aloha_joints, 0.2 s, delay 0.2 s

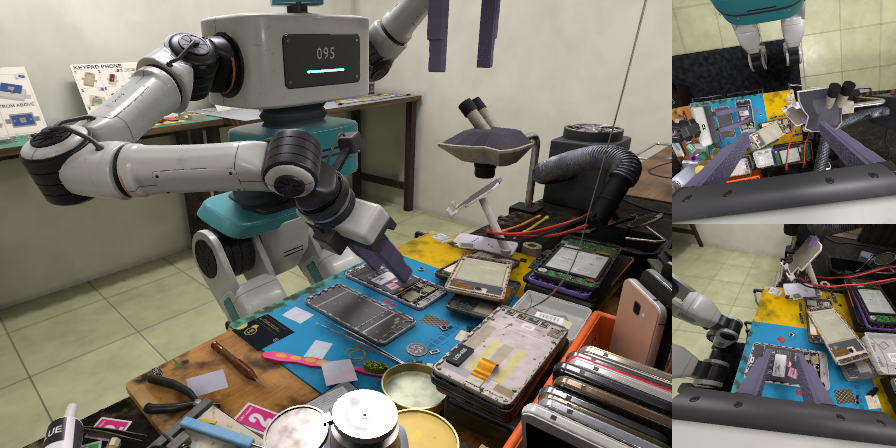R joints 49 59 -55 103 -76 68 -57, 444 -159 26, 1 67 -75, 100 -2 0, 44. L joints 133 9 -104 72 -48 97 -119, 440 18 316, 0 0 -100, 0 100 0, 128. Torso joints 253. Camera 843 -653 341, -67 65 -36, 70 71 -3
[2.313, 0.149, -1.821, 1.251, -0.842, 1.700, -2.085, 1.00, 0.856, 1.022, -0.959, 1.793, -1.318, 1.187, -1.003, 0.35, 0.253]

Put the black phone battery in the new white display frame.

[2.311, 0.148, -1.821, 1.248, -0.842, 1.700, -2.087, 1.00, 0.845, 1.016, -0.963, 1.781, -1.322, 1.180, -1.017, 0.35, 0.253]
